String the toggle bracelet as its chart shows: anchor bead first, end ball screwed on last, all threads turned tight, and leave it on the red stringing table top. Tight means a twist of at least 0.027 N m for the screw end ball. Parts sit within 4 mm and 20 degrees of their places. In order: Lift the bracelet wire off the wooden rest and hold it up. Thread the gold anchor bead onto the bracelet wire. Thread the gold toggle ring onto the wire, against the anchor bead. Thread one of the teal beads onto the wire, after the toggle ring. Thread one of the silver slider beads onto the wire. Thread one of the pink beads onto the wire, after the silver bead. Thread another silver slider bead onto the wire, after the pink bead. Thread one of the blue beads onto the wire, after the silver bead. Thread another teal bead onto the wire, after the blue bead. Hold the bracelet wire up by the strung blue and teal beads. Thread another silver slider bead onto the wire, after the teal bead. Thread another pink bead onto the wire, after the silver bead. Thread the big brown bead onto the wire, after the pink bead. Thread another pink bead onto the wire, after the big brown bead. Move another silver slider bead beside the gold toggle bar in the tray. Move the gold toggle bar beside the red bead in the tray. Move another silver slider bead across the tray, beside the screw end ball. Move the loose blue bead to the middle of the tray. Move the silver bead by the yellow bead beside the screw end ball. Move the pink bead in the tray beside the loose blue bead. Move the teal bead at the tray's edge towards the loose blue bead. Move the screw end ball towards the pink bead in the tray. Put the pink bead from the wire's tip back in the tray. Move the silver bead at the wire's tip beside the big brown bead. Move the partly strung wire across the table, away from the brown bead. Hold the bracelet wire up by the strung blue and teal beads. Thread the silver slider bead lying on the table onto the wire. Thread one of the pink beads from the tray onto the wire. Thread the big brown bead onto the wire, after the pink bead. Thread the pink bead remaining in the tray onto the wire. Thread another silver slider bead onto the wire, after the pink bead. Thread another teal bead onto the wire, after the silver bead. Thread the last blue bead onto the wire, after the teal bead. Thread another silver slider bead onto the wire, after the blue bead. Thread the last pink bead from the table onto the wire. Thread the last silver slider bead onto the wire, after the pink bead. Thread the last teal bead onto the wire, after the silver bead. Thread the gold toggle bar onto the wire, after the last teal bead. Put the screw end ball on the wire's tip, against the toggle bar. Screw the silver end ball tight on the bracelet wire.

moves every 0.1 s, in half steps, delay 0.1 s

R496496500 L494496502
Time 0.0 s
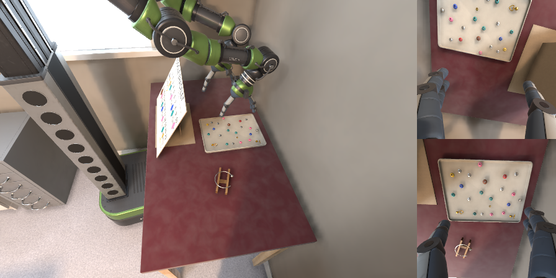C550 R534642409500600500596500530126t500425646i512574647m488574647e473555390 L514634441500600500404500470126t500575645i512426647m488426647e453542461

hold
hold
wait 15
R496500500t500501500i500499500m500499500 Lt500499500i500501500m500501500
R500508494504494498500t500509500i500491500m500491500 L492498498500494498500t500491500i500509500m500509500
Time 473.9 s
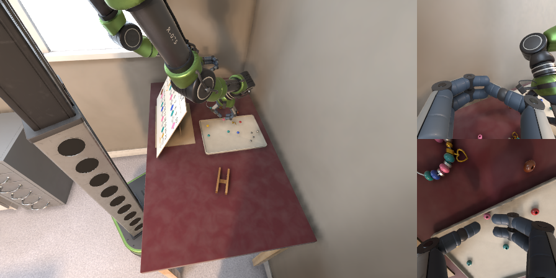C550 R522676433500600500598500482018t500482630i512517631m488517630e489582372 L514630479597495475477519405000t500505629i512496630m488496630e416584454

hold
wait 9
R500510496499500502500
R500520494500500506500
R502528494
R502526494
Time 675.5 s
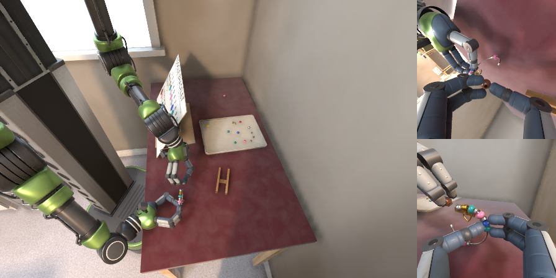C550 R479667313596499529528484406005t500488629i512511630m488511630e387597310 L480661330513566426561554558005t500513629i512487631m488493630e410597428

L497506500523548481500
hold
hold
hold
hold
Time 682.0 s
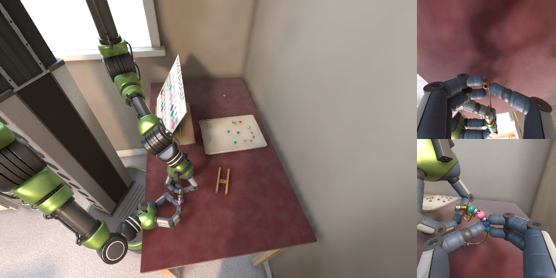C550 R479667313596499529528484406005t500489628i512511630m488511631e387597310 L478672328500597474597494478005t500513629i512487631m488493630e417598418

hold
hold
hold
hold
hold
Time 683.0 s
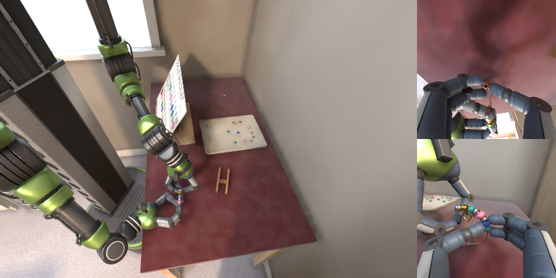C550 R479667313596499529528484406005t500489628i512511630m488511631e387597310 L478672328500597474597494478005t500513629i512487631m488493630e417598418

hold
Rm500496498
Lm500499500
L497502500
L497506500
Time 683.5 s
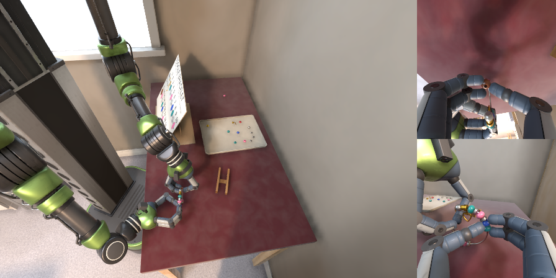C550 R479667313596499529528484406005t500489628i512511630m488511631e387597310 L478672328500597474597494478005t500513629i512487632m488493630e417598418

L497510497
L497512497
L499512496
L499508498
hold
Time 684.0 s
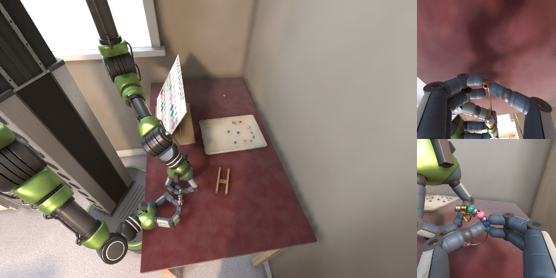C550 R479667312596499529528484406005t500489628i512511630m488511631e387597310 L478674328500597474597494478006t500513629i512487632m488492630e418598417

hold
hold
hold
hold
hold
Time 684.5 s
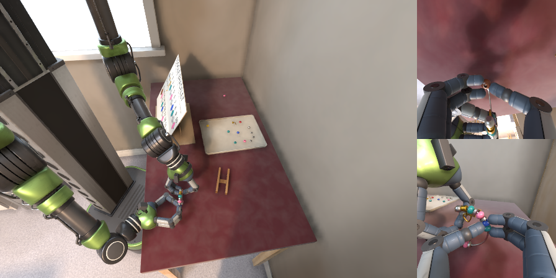C550 R479667312596499529529484406005t500489628i512511630m488511631e387597310 L478674328500597474597494478006t500513629i512487632m488492630e418598417

hold
hold
hold
hold
hold
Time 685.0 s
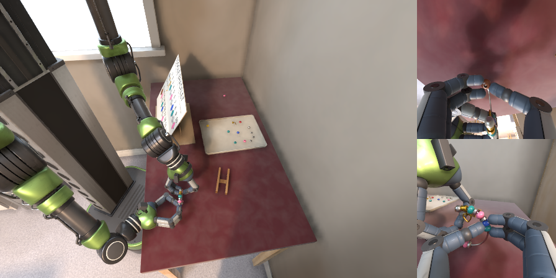C550 R479667312596499529529484406005t500489628i512511630m488511631e387597310 L478674328500597474597494478006t500513629i512487632m488492630e418598417

hold
hold
hold
hold
hold
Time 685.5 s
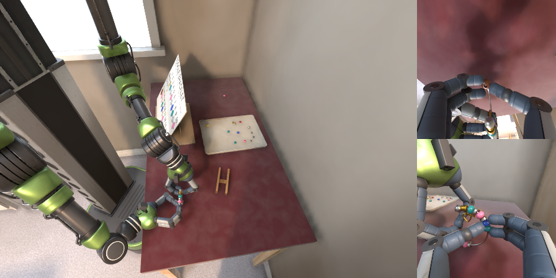C550 R479667312596499529528484406005t500489628i512511630m488511631e387597310 L478674328500597474597494478006t500513629i512487632m488492630e418598417

hold
hold
hold
hold
hold
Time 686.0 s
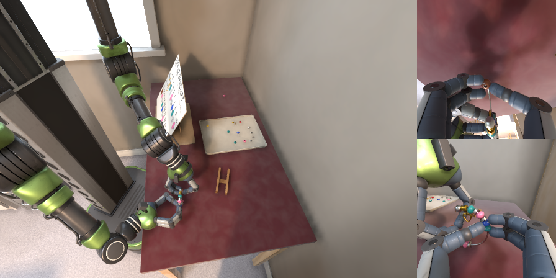C550 R479667312596499529528484406005t500489628i512511630m488511631e387597310 L478674328500597474597494478006t500513629i512487632m488492630e418598417

hold
hold
hold
hold
hold
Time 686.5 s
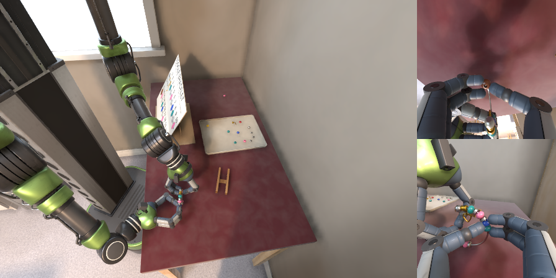C550 R479667312596499529528484406005t500489628i512511630m488511631e387597310 L478674328500597474597494478006t500513629i512487632m488492630e418598417

hold
hold
hold
Rt500503499i500494496m500496497
hold
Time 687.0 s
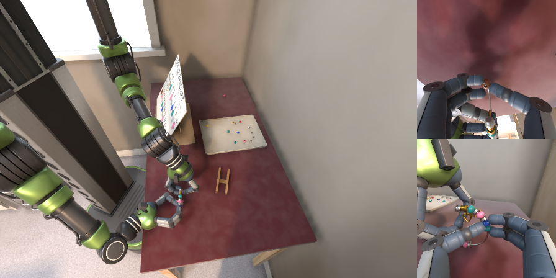C550 R479667312596499529528484406005t500489628i512511630m488511631e387597310 L478674328500597474597494478006t500513629i512487632m488492630e418598417

hold
hold
hold
hold
hold
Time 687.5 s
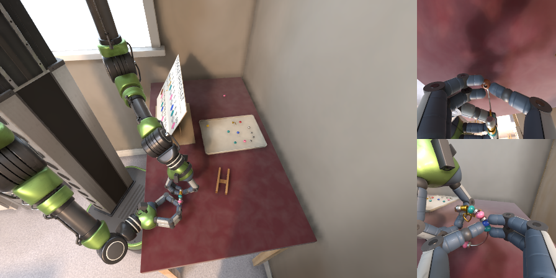C550 R479667312596499529529484406005t500488629i512511630m488511630e387597310 L478674328500597474597494478006t500513629i512487632m488492630e418598417

hold
hold
hold
hold
hold
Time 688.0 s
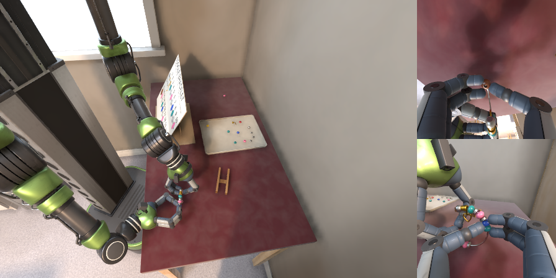C550 R479667312596499529529484406005t500488629i512511630m488511630e387597310 L478674328500597474597494478006t500513629i512487632m488492630e418598417

hold
hold
Lt500499500i500502499
Lt500499500i500501500
Lt500501500i500499500m500498500
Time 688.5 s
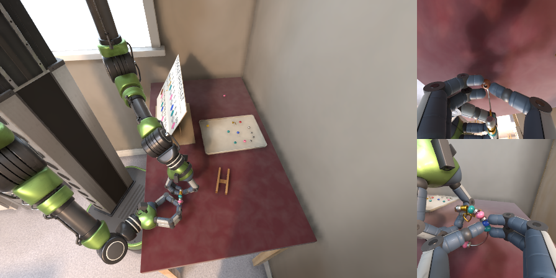C550 R479667312596499529529484406005t500488629i512511630m488511630e387597310 L478674328500597474597494478006t500513630i512487632m488492630e418598417

Lt500503500i500497500m500497500
Lt500504499i500496499m500495500
Lt500507499i500494499m500491500
Lt500505499i500496499
Lt500503500
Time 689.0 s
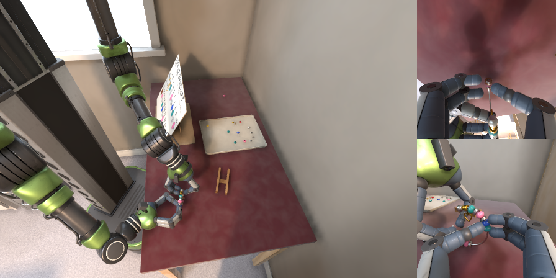C550 R479667313596499529529484406005t500488629i512510630m488510630e387597310 L478674328500597474597494478015t500517629i512483631m488488630e418598417

Lm500497501
hold
L498498501i500501500
L500494503
L498488504
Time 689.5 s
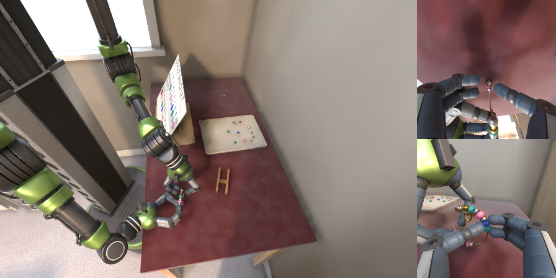C550 R479667313596499529528484406005t500488629i512511630m488510630e387597310 L478674328500597474597494478022t500520629i512481631m488482631e418598417

L498480507
L502472512501494502500t500499500i500501500m500501500
L511470517507486505500t500497499i500502499m500503499
L527470527510474510500t500499500i500501500m500501500
L549470542514466512500t500498499i500502499m500502499
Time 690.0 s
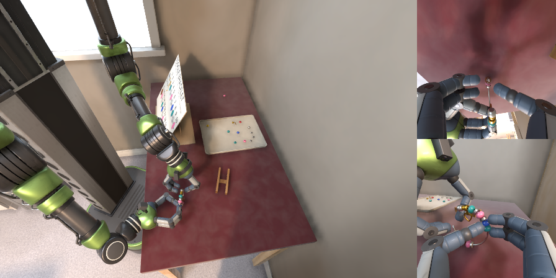C550 R479667313596499529528484406005t500488629i512511630m488510630e387597310 L478671329500597475598495480020t500519629i512482631m488483631e417598418

L573470556517460512500t500500501i500500501m500499500
L592470570518458513500
L604470575519458511500
L612470579519460511500
L615470580518460509500
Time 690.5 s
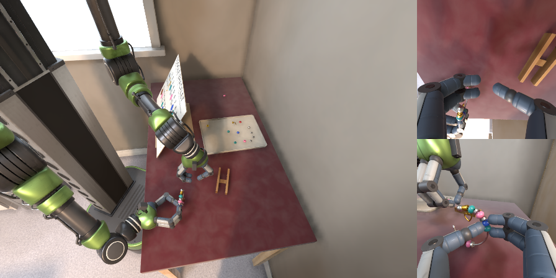C550 R479667312596499529528484406005t500488629i512511630m488510630e387597310 L492666339497599484600504505019t500518630i512483631m488483630e422597413

L615470580518460509500i500500499
L613474581518460506500
L613476584518458506500
L610486589517460505500
L605496595514462502500
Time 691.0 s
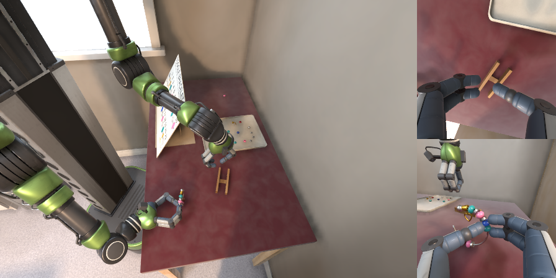C550 R479667312596499529529484406005t500488629i512511630m488510630e387597311 L514661354494600494595508531019t500518630i512483630m488483630e433595406

L597510602513464500500
L589522608510468497500
L583534610507472497500
L577544612506476495500
L573552610503478495500
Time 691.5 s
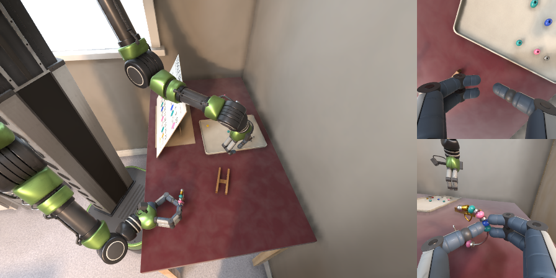C550 R479667313596499529529484406005t500488629i512511630m488510630e387597311 L533663373493600500585506553019t500518630i512483630m488483630e446592404

Rm500497499 L570556610502478493500
L561556602501480492500
L546550583500482490500
L531538557500486490500
L515522532
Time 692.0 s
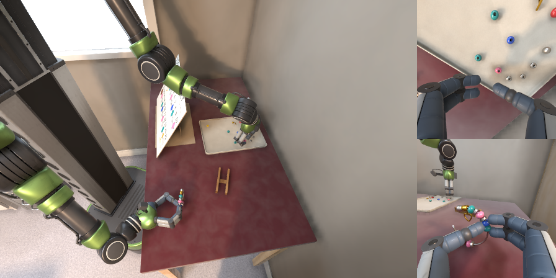C550 R479667313596499529529484406005t500488629i512511630m488511630e386597311 L546673393497600500576502564019t500518630i512483630m488483630e456588407

L506510513
hold
hold
hold
hold
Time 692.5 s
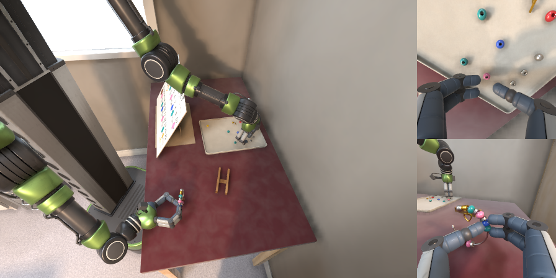C550 R479667313596499529528484406005t500488629i512511630m488511630e386597311 L548676397500600500574500567019t500518630i512483630m488483630e458587408

hold
hold
hold
hold
hold
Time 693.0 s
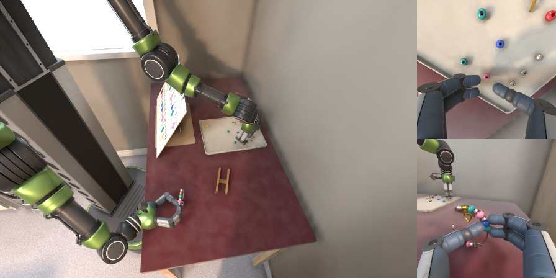C550 R479667313596499529528484406005t500488629i512511630m488511630e387597311 L548676397500600500574500567019t500518630i512483630m488483630e458587408

hold
hold
hold
hold
hold
